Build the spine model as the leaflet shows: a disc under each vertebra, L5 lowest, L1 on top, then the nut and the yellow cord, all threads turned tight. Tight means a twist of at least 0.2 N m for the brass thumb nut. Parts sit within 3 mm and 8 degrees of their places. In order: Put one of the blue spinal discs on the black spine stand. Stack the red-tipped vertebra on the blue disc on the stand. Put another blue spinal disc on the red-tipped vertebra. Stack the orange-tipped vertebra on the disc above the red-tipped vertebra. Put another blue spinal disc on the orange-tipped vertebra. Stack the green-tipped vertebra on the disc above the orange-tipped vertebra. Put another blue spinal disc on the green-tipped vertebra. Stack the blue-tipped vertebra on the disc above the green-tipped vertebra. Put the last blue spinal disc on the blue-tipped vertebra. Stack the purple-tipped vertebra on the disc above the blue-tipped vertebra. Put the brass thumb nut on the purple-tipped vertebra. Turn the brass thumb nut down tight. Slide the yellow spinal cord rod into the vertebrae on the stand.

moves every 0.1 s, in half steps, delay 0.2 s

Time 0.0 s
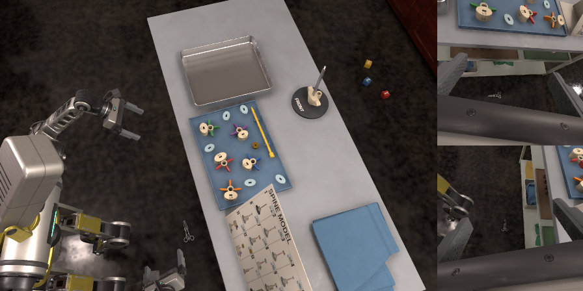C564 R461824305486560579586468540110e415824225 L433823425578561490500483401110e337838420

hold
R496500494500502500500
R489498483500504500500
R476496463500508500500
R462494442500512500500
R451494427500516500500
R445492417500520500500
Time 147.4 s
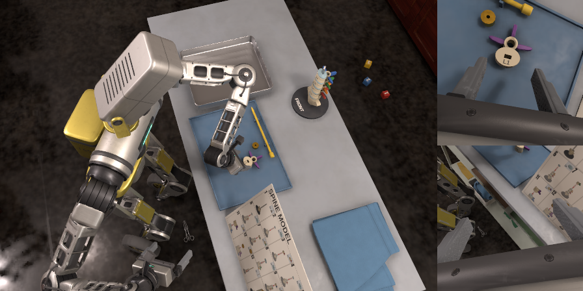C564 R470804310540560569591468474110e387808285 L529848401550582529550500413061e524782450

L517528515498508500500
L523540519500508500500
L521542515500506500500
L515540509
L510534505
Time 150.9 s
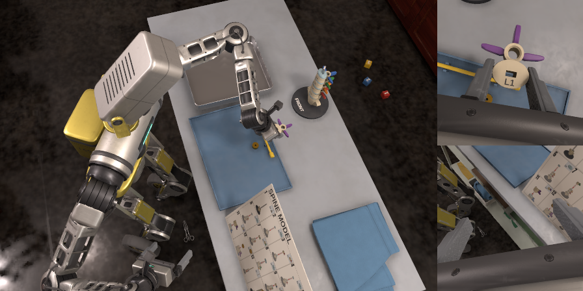C564 R470804310540560569591468474110e387808285 L564827428552582522539500408043e516765483

L578446557500504498500
L578446557502504500500
L576446557502504500500
L576446557500504498500
L576448557500506498500
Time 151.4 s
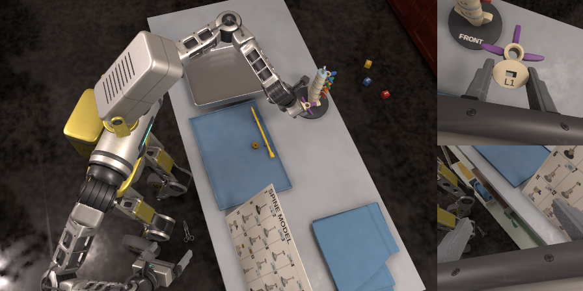C564 R470804310540560569591468474110e387808285 L585813443553582521536500407043e512761489

L576448557
L571450554500504500500e509482481
L563454546500504500500
L546466533
L527480520502502498500
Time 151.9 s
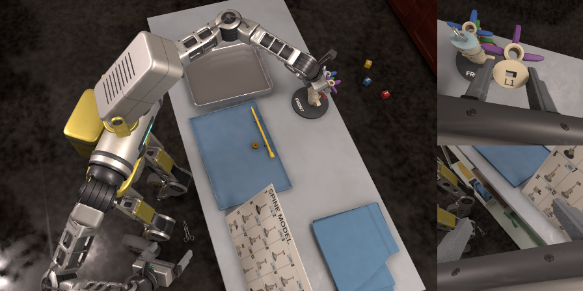C564 R470804310540560569591468474110e387808285 L605799458554582518532499405043e513758485

L513490509
L504496502
hold
hold
L497500510
L496500524
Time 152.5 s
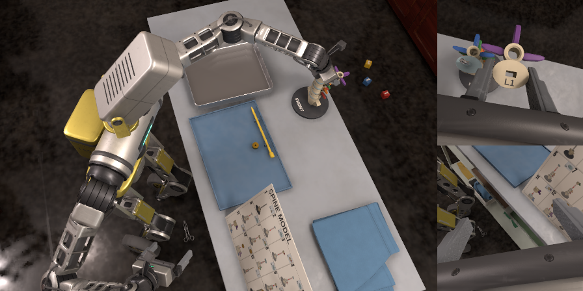C564 R470804310540560569591468474110e387808285 L609797461555582518531500405043e514757484

L493500545498500500500
L490502559
L488502563
L489502555
L492508537
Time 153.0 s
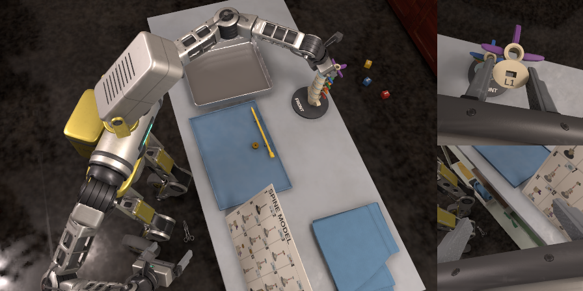C564 R470804310540560569591468474110e387808285 L606797475555582517531499405043e510759491

L497512516
L498514504
L500512500
L500512500
L500514500
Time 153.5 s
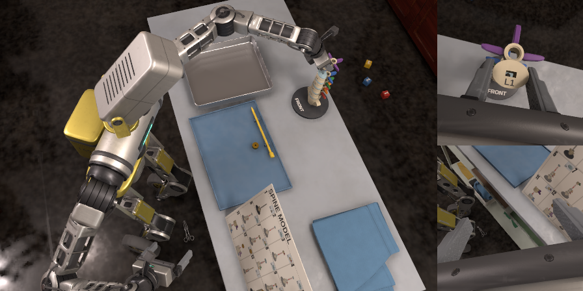C564 R470804310540560569591468474110e387808285 L606800478555582517531499405043e508760493

L500518500
L500518500
L500520500
L500520500
L500520500
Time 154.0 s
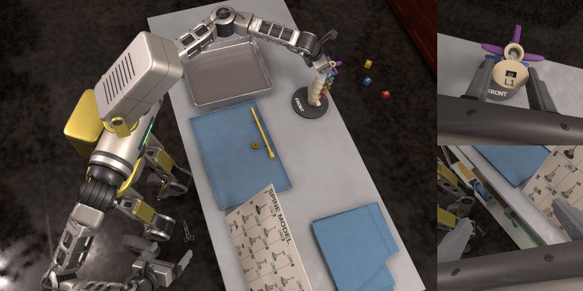C564 R470804310540560569591468474110e387808285 L606804478555582517531499405043e508762494

L500522500
L500522500
L500518500
L500510500
hold
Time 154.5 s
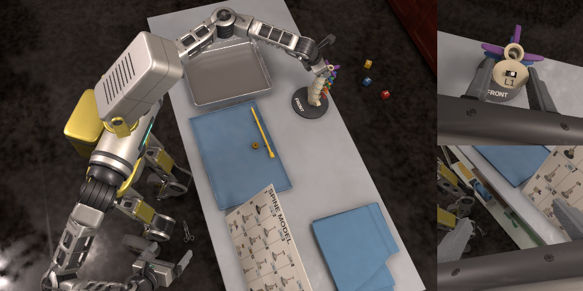C564 R470804310540560569591468474110e387808285 L606810478555582517531499405043e508764494

hold
L500502500500500502516
hold
L500502500
hold
L496496498
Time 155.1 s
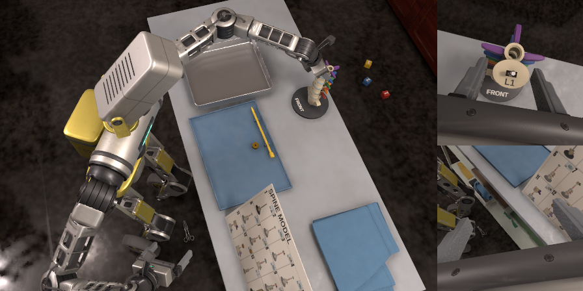C564 R470804310540560569591468474110e387808285 L606811478554582518531500405059e508764494

L488488497
L473474492
L457462485
L446464475498500502485
L438480464497500508500e479488519
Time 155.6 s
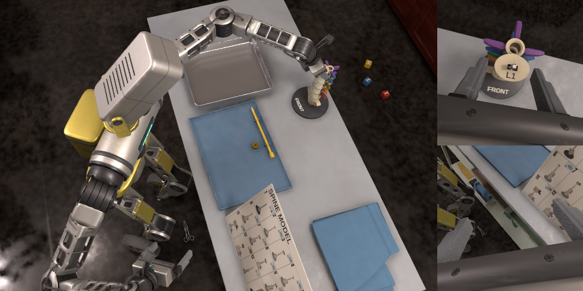C564 R470804310540560569591468474110e387808285 L601807477554582517531499405059e505762497

L431506450495498514500e487490511
L428530438493498520500
L430546432493498522500
L432550430492498525500
L430550430492500525500
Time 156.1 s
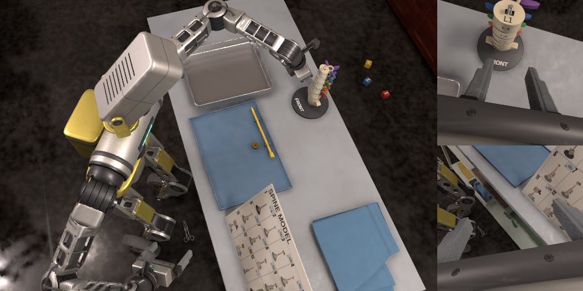C564 R470804310540560569591468474110e387808284 L584807464545588514532499405044e502761500

L428548430492500525500
L428550430492498525500
L430548430491498523500e519504481
L430548430491498523500e522502475
L430548430492498525500
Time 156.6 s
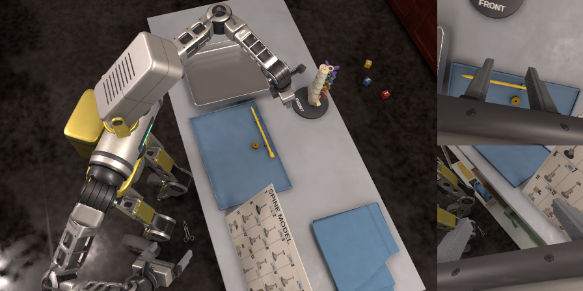C564 R470804310540560569591468474110e387808285 L562821443523597507534499406044e506763496

L432550434491498523500
L436556438493498520500
L447564449495500518500
L464572464495500512500
L481566481496500506500
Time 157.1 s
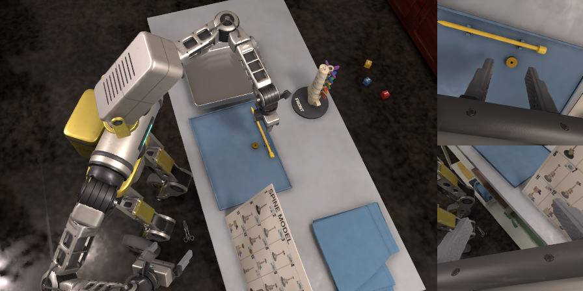C564 R470804310540560569591468474110e387808285 L545837426503600501535500406044e512767489

L492546493
L498524496
hold
L500502502
hold
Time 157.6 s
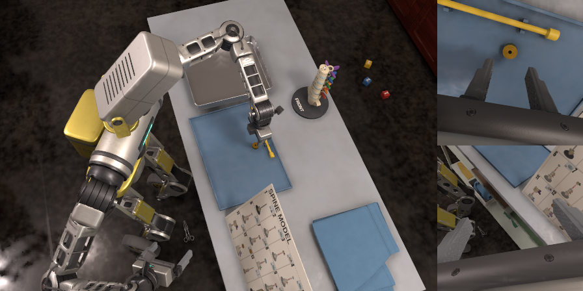C564 R470804310540560569591468474110e387808285 L542847423500600500535500407044e514772487

L500500500
R500498500 L500502500
R500492500e500492500 Le502490496
R500482500e500482500 Le504482494
R500474500e500472500 Le504480494
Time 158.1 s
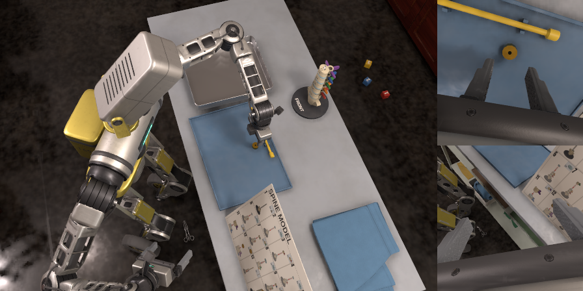C564 R470803310540560569591468474110e387808284 L542848424500600500535500406044e514771487

R500468500e500468500 Le504482494
R500466500e500464500 Le503480492
R500466500e500464502 Le503480492
R500468500e500468502 L500500498e503482492
R500474500e500474500 Le502484494
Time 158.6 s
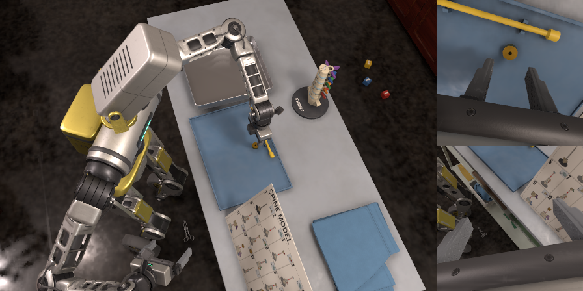C564 R470795310540560569591468474110e387799284 L542848424500600500535500407044e515766485

R500482500e500482500 L500498500e502488496
R500490500e500490500
hold
hold
L500500500
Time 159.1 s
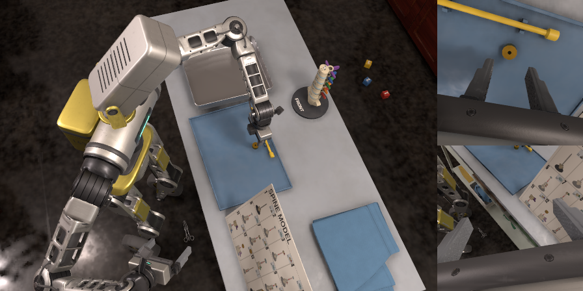C564 R470791310540560569591468474110e387794285 L542847424500600500535500406044e515763484

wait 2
L500500502
L498500504 B500500499
R498500498 B500500497
R496500498 L500500502500498500500 B500500495
R496500498500502500500 L500500504 B500500494
R496500498 L499500508 B500500492
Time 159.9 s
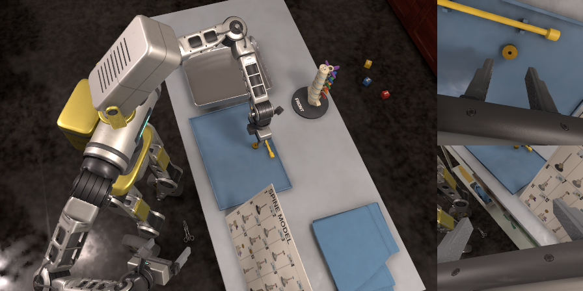C564 R468791309541560568591468473110e386795285 L542847423500600500535500406044e515763483

R496500498500502500500 L497500510500498500500 B500500491
R496498498 L497500512500496500500 B500500490
R496498498 L497500514500496500500 B500500488
R496500498500502500500 L497500516500496500500 B500500487
L497500518500496500500 B500500486
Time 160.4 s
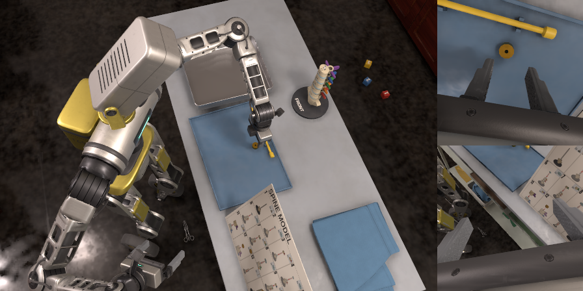C564 R464791307544560566590468469110e381796288 L543847422500600500534500406044e517763483

R496500498 L495500522500496500500 B500500485
R496500498 L494500524500494500500 B500500483
R496500498500502500500 L494500524500494500500 B500500482
R496500498 L496500526500494502500 B500500481
L494500528500494502500 B500500480
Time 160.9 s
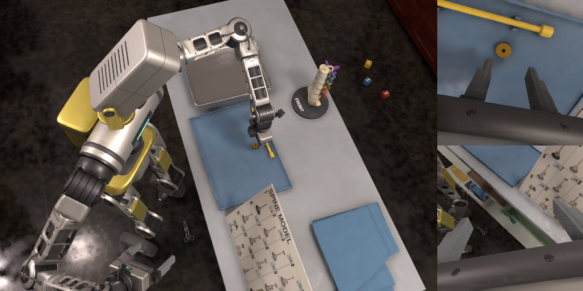C564 R458791304549560563587468462110e374796291 L543847420500600499533499406044e519762482

R498500498 L494500530500492500500 B500500479
R498500498 L494500532500492500500 B500500479
R498500500 L492500535500492500500 B500500478
R498500500500502500500 L492500535500492500500 B500500477
L492500537500490500500 B500500477
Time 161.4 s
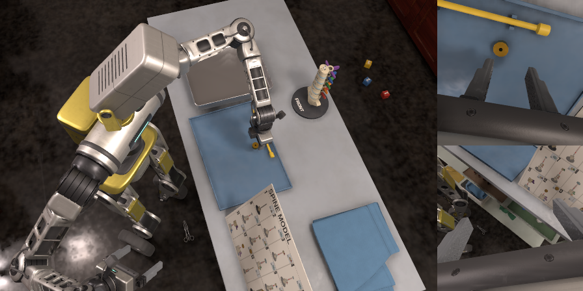C564 R449791301555560558583468454110e365797296 L543847419500600499532500405044e521762481

R498500498 L492500537500490500500 B500500476
L492500539500492500500 B500500476
R498500500 L492500539500492500500 B500500476
L493500541500490500500 B500500476
L492500539500490500500 B500500475
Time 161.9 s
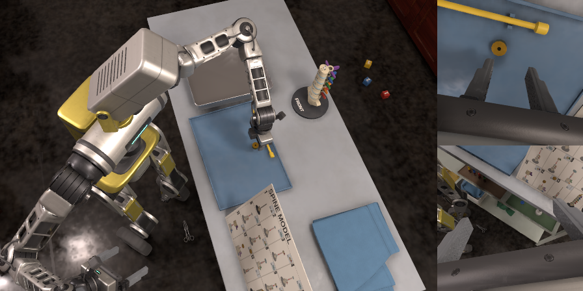C564 R440791299560560553579468447110e356797302 L543847419500600499532499405044e523761481

L492500539502490500500 B500500475
L493500541502490500500 B500500475
L493500543500490500500 B500500476
L493500541500490500500 B500500476
L491500541500492500500 B500500477
